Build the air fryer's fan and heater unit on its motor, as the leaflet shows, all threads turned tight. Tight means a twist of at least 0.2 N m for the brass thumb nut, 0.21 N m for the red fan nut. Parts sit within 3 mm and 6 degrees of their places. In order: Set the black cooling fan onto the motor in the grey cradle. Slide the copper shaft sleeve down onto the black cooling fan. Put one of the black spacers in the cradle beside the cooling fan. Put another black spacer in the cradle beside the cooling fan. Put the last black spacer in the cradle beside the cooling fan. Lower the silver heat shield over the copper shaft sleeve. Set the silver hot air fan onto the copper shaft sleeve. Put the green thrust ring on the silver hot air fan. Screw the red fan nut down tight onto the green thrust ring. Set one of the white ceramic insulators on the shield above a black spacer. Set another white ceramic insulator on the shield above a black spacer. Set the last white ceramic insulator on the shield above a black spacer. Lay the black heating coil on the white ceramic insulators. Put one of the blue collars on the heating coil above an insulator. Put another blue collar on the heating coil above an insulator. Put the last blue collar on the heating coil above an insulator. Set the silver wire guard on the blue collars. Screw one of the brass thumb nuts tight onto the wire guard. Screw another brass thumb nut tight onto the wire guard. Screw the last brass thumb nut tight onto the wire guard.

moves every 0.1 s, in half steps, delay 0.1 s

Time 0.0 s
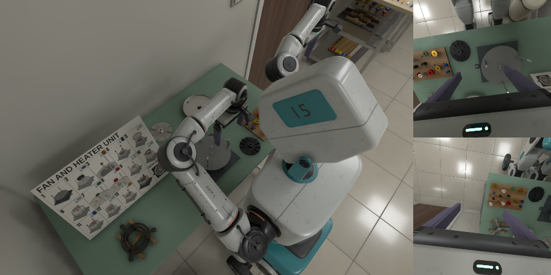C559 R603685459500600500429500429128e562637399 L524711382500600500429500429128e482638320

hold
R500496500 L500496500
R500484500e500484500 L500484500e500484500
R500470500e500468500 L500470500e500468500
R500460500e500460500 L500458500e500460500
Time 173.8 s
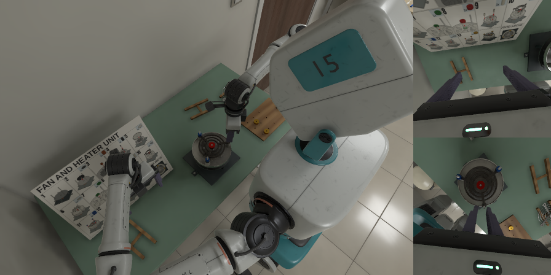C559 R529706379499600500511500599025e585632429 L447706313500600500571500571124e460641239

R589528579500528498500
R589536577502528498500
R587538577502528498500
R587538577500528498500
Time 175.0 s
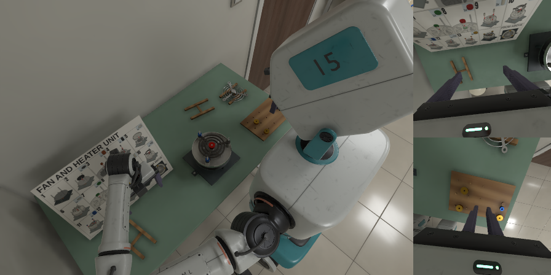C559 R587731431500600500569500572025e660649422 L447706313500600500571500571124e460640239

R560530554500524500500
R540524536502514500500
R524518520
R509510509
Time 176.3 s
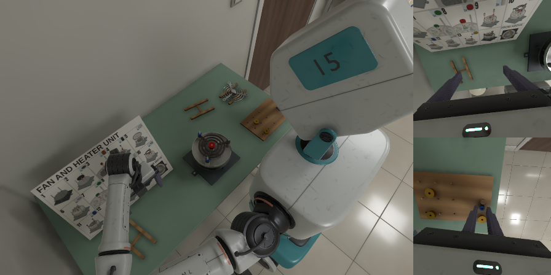C559 R597743441500600500577500564025e664650419 L447706313500600500571500571124e460640239

R500510500
hold
hold
R500498500500500500475
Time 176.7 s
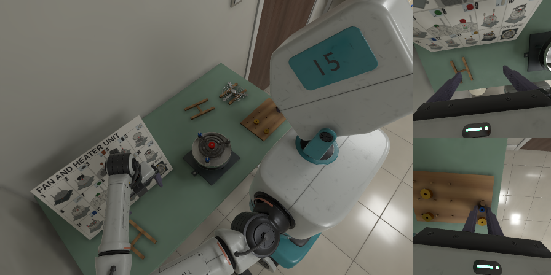C559 R597745441500600500577500564025e664651419 L447706313500600500571500571124e460640239

hold
R498500500
hold
hold
hold
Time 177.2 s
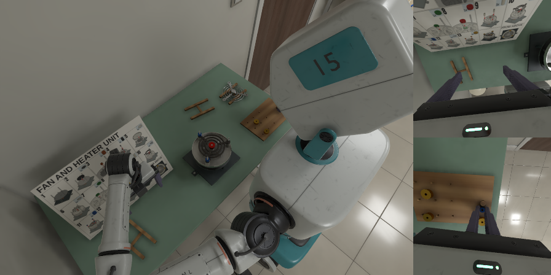C559 R597745441500600500577500564015e664651419 L447706313500600500571500571124e460640239

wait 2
R500486498
R495470494
R473458477
R451452457
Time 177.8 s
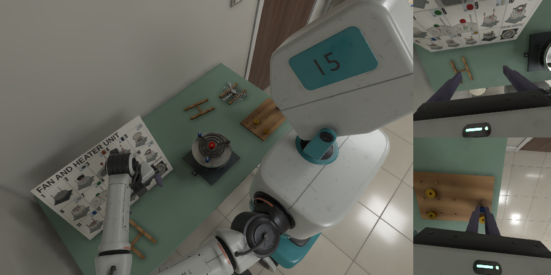C559 R596741439500600500577500564015e665650419 L447706313500600500571500571124e460640239

R429452439
R416456429e436486545 L500500500e502500500
R411456423 Le500506500
R411454423
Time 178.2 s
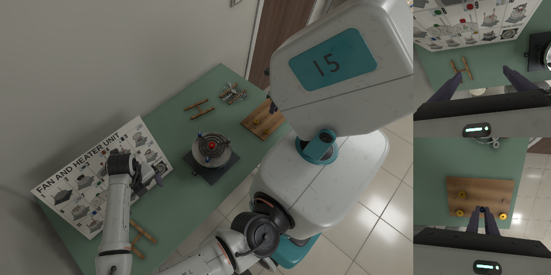C559 R579730425500600501577499564015e655649425 L447706313500600500571500571124e460640239

R411458421
R411458423
R411456423e378466523
R411456423e375464511
